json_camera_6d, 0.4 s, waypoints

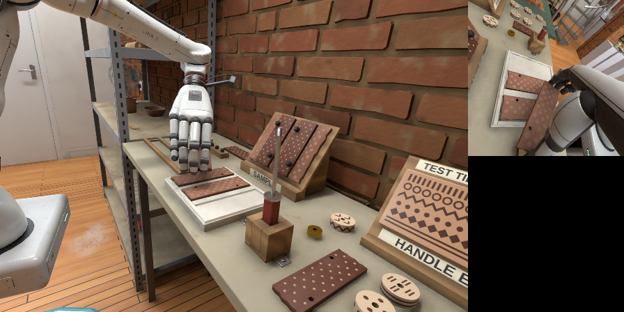R -95 2 713, -8 94 34, 12 35 -93, 136, tips 21 -25 169, 30 160 169, 6 161 170, -17 158 169, -40 155 141. Base. Camera 324, 5 -94 -34
{"arm": {"position": [-0.095, 0.002, 0.713], "rotation": [0.990, 0.031, 0.140, 0.121, 0.350, -0.929], "gripper": 0.136, "thumb": [0.021, -0.025, 0.169], "index": [0.030, 0.160, 0.169], "middle": [0.006, 0.161, 0.170], "ring": [-0.017, 0.158, 0.169], "little": [-0.040, 0.155, 0.141]}, "base": [0.000, 0.000, 0.000]}

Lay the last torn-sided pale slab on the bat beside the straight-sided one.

{"arm": {"position": [-0.085, 0.006, 0.698], "rotation": [0.911, -0.070, 0.406, 0.405, 0.333, -0.851], "gripper": 0.136, "thumb": [0.022, -0.018, 0.171], "index": [0.029, 0.154, 0.172], "middle": [0.006, 0.159, 0.170], "ring": [-0.017, 0.158, 0.169], "little": [-0.040, 0.155, 0.140]}, "base": [0.000, 0.000, 0.000]}
